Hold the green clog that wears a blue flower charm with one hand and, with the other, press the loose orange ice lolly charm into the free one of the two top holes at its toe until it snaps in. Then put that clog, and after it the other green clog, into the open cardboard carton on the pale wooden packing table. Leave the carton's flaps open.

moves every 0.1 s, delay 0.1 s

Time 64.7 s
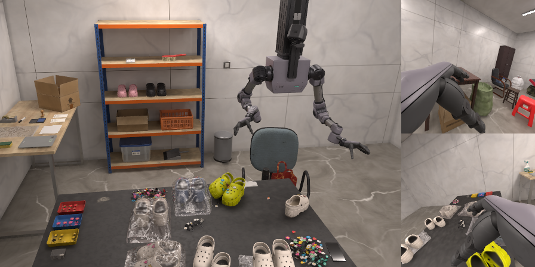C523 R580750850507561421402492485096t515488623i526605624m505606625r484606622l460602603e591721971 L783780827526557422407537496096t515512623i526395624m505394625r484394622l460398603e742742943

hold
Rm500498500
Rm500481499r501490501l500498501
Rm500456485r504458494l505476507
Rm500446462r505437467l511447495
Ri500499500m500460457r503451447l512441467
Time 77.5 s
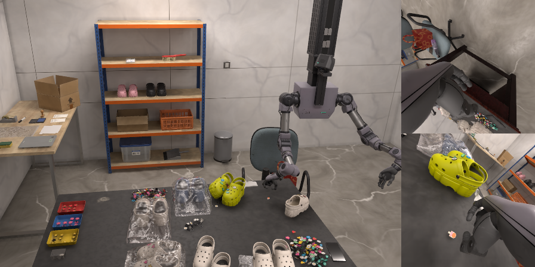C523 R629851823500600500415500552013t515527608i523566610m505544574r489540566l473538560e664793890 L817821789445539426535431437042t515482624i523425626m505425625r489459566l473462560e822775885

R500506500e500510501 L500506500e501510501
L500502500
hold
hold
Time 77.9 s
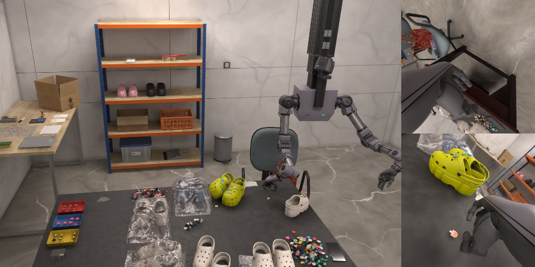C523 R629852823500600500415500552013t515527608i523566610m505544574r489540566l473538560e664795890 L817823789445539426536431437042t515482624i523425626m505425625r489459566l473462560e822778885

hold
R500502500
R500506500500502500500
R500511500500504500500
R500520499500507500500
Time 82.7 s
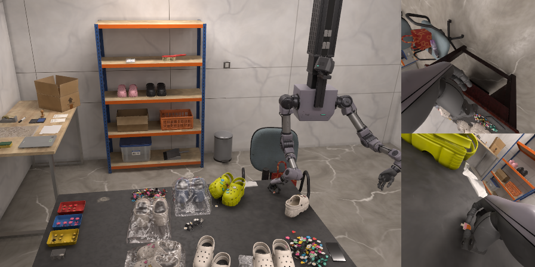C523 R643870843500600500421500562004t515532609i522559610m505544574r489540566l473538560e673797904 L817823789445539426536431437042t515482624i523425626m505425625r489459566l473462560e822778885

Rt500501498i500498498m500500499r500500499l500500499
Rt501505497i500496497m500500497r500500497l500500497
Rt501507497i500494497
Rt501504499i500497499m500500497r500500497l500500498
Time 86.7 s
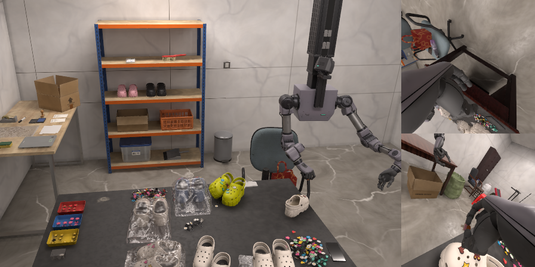C523 R693819807518597483577476440002t515533609i522555609m505545562r488543556l472540551e675797904 L817823789445539426536431437042t515482624i523425626m505425625r489459566l473462560e822778885

R507486492484488501500
R504491495490493501500
R502496498
hold
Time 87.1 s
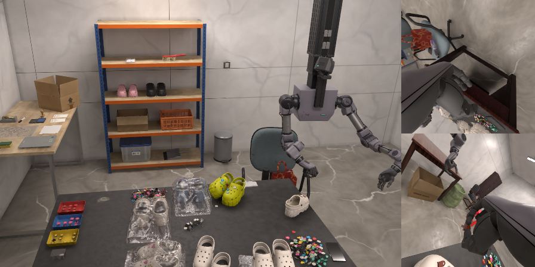C523 R695814804519593470584469455002t515533609i522555609m505545562r488543556l472540551e674797903 L817823789445539426536431437042t515482624i523425626m505425625r489459566l473462560e822778885

R500500500500500499500
hold
R499500500500500500500
R500500500 B500499500
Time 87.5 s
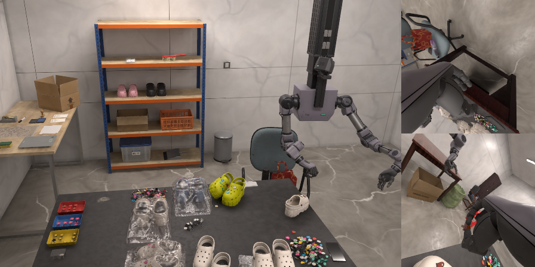C523 R695814804519593470583468455002t515533609i522555609m505545562r488543556l472540551e674797903 L817823789445539426536431437042t515482624i523425626m505425625r489459566l473462560e822778885

B499497500
Rt502510494i500496499 B498493499
B497488499
B496483498
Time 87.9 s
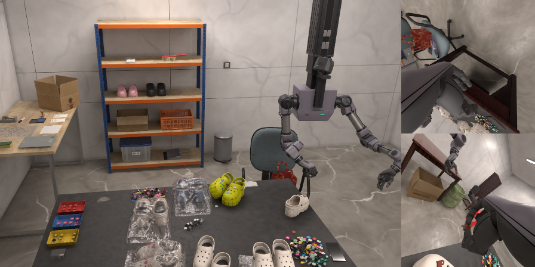C523 R693814804519593470583468455002t515533608i522556609m505545562r488543556l472540551e671797904 L815823790445539426535431437042t515482624i523425626m505425625r489459566l473462560e819778885

B494478498
B493473498
B492469497
B490464496
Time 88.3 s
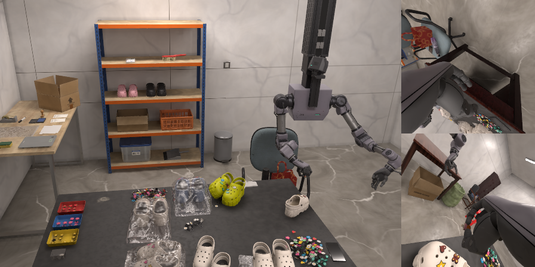C523 R681814807519593470583468454002t515533608i522556610m505545562r488543556l472540551e661797907 L803823791445539426535431437042t515482624i523425626m505425625r489459566l473462560e808778887

B489460496
B488455496
B487452496
B486447495
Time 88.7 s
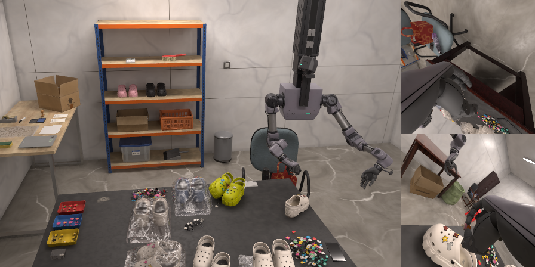C523 R662814811519593469583468453002t515533608i522556610m505545562r488543556l472540551e642797912 L783823794444539427534431437042t515482624i523425626m505425625r489459566l473462560e790778890

B485444495
B484440494
B483437494
B482435494
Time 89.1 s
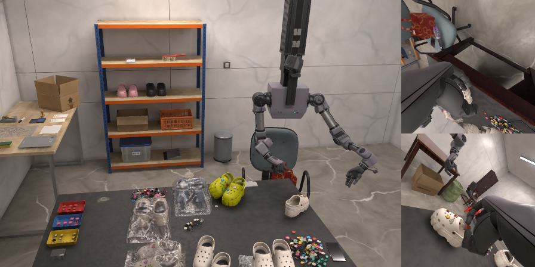C523 R635814818518593469582468452002t515533608i522556610m505545562r488543556l472540551e617797919 L756823799443539428533431436042t515482624i523425626m505425625r489459566l473462560e765778895

B482433494
B481432493
B480428493
B480426493
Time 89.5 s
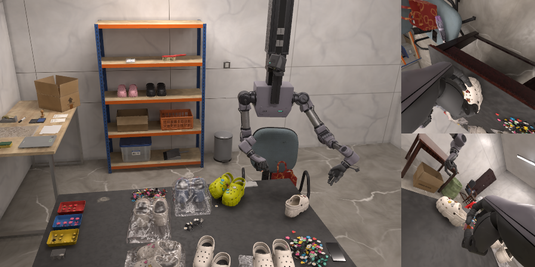C523 R605814826517593469581468450002t515533608i522556610m505545562r488543556l472540551e589797927 L726823805441539429532431435042t515482624i523425626m505425625r489459566l473462560e736778901

B480424493
B480424493
B479424493
B479423493
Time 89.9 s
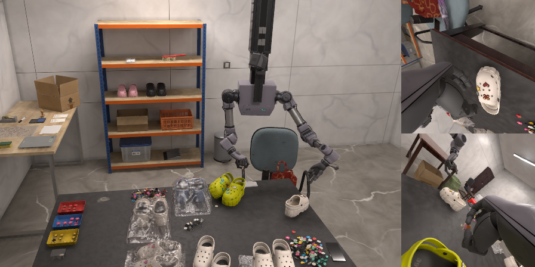C523 R571814836517593468580468449002t515533608i522556610m505545562r488543556l472540551e557797937 L691823812440539430531431435042t515482624i523425626m505425625r489459566l473462560e703778908

B479424492
B479423492
B480426493
B481427493
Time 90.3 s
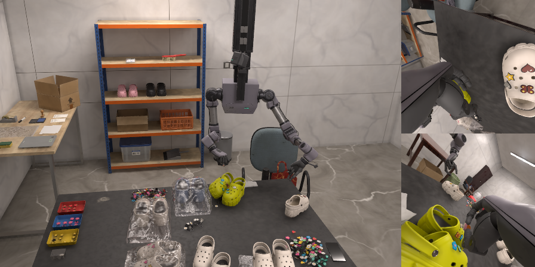C523 R537814847516593468579468447002t515533608i522556610m505545562r488543556l472540551e526797948 L657823820438539432529431434042t515482624i523425626m505425625r489459566l473462560e671778915

B481428493
B481429493
B481431494
B482434494
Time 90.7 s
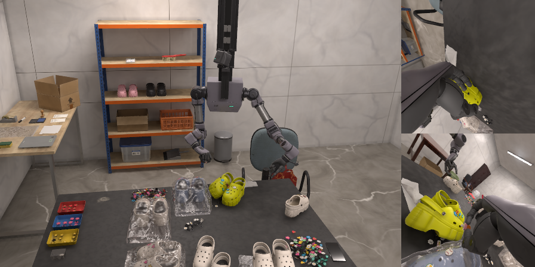C523 R506814857515593468578468446002t515533608i522556610m505545562r488543556l472540551e497797958 L625823828437539433528431433042t515482624i523425626m505425625r489459566l473462560e642778923

B482436494
B483439494
B485443495
B486447495
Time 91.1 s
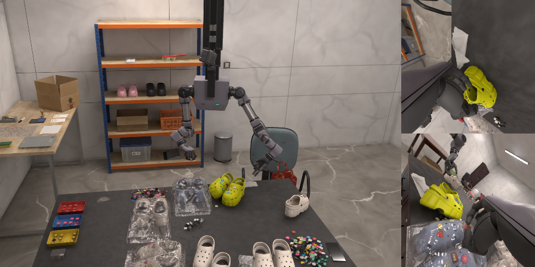C523 R479814867515593468577468444002t515533608i522556610m505545562r488543556l472540551e472797968 L598823836436539434527431433042t515482624i523425626m505425625r489459566l473462560e616778930

B487451495
B487453495
B489457496
B490463497
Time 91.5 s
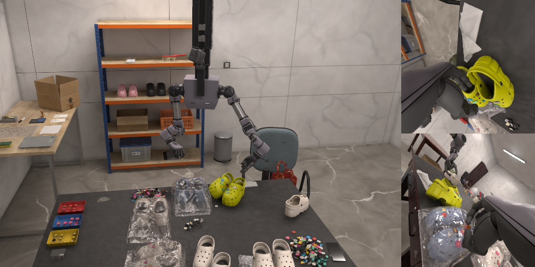C523 R458814874514593467576468443002t515533608i522556610m505545562r488543556l472540551e453797976 L577823842435539435526431433042t515482624i523425626m505425625r489459566l473462560e596778936

B491468497
B493473497
B494477498
B495481498
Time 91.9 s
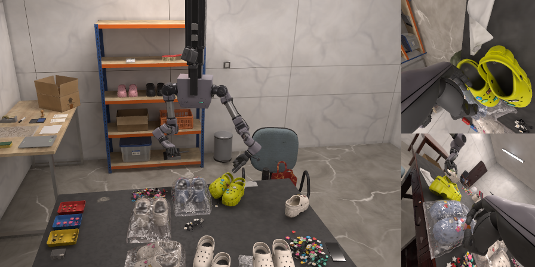C523 R446814879514593467576468443002t515533608i522556610m505545562r488543556l472540551e441797981 L564823846435539435525431433042t515482624i523425626m505425625r489459566l473462560e584778940

B496486499
B498491499
hold
hold
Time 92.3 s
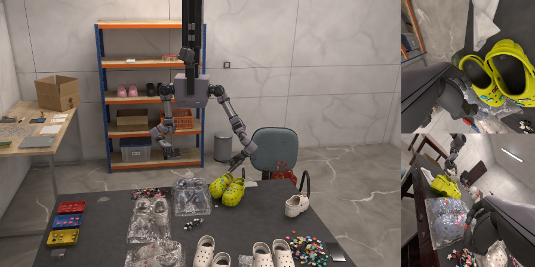C523 R442814881514593467575468443002t515533608i522556610m505545562r488543556l472540551e437797982 L560823847435539435525431432042t515482624i523425626m505425625r489459566l473462560e580778941

hold
hold
hold
L500501500
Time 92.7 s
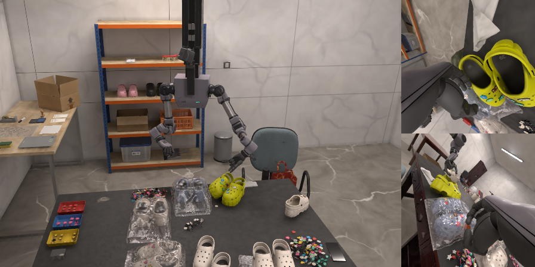C523 R442814880514593467575468443002t515533608i522556610m505545562r488543556l472540551e437797982 L560823847434539435525431432042t515482624i523425626m505425625r489459566l473462560e580778941

R500505500e500505500 L500505500e500505500
R500513500e500513500 L500513500e500513500
R500520500e500520500 L500519500e500520500
R500520500e500522500 L500520500e501521500
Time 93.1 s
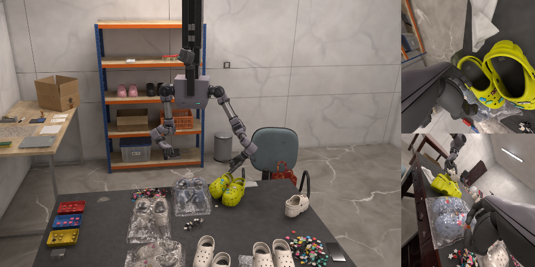C523 R442819880514593467575468442002t515533608i522556610m505545562r488543556l472540551e437801982 L560828847434539435525431432042t515482624i523425626m505425625r489459566l473462560e580782941

R500515500e500517500 L500515500e501517500
R500507500 L500507500
hold
hold
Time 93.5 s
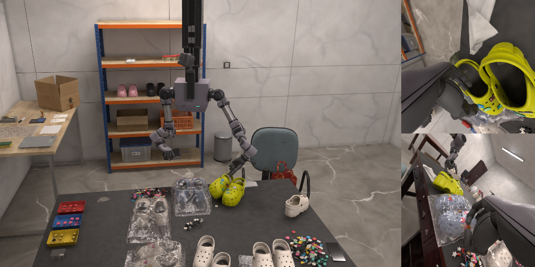C523 R442823880514593467575468443002t515533608i522556610m505545562r488543556l472540551e437806982 L560831847434539435525431433042t515482624i523425626m505425625r489459566l473462560e580786941

hold
hold
L500505496501500502500t500498500i500503500m500501500
L499510492502499504500t500497500i500502500
L497515488503499506500t500490499i500505499m500504499r500500499l500500498
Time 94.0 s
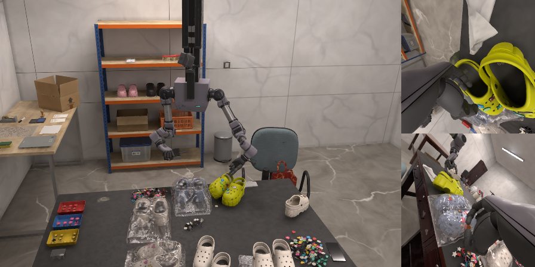C523 R442823881514593467575468442002t515533608i522556610m505545562r488543556l472540551e437806982 L561833846434539436527432432040t515481624i523426626m505426625r489459566l473462560e579786938

L495518486503499506500t500498500i500501500m500502500r500501500l500501500
L494516486502499505500t500496500i500503500m500502500
L492512487502499503500t500503501i500499501m500500501r500500501l500500501
L490510488i500499500
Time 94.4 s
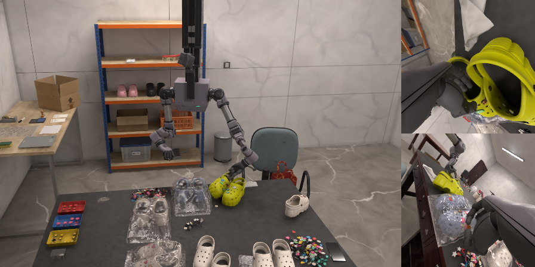C523 R442823880514593467575468443002t515533608i522556610m505545562r488543556l472540551e437806982 L558839841432535436533437430032t515475624i523429625m505428625r489460566l473463559e572782928

L489508488
L490507489
L492505491
L496503495
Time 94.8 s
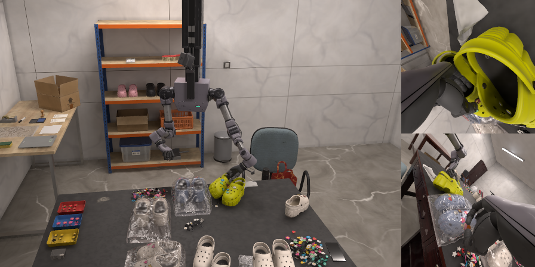C523 R442823880514593467575468442002t515533608i522556610m505545562r488543556l472540551e437806982 L554842836432535436533437430035t515478625i523428625m505428625r489460566l473462560e567777920

hold
hold
hold
R499501493501500499500 Lt500497500i500502500m500502500
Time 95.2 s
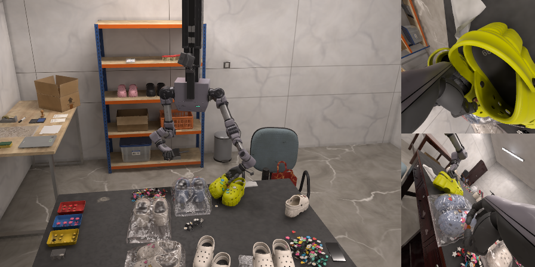C523 R442823880514593467575468443002t515533608i522556610m505545562r488543556l472540551e437806982 L553843835432536436533437430035t515478625i523428625m505428625r489460566l473462560e566777919

R497501485503499498500 Lt500494500i500505500m500505500
R492501471505499496500 Lt500494500m500505500
R486500460507500495500 Lt500494500i500505500m500505500
R479496451509502494500 Lt500495500i500505500m500505500
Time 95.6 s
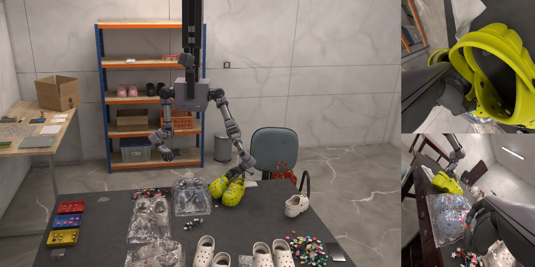C523 R440824873518594472575468442002t515533608i522556610m505545562r488543556l472540551e429804971 L553843835432536436533437430025t515472625i522432625m505433625r489460566l473462560e566777919

R473490448509503493500t503509495i499494497 Lt500495500i500505500m500505500
R470486453508504493500 Lt500495500i500505500m500505500
R471485462507505494500 Lt500495500i500505500m500505500
R479487474506504496500 Lt500500499i500505500m500505500
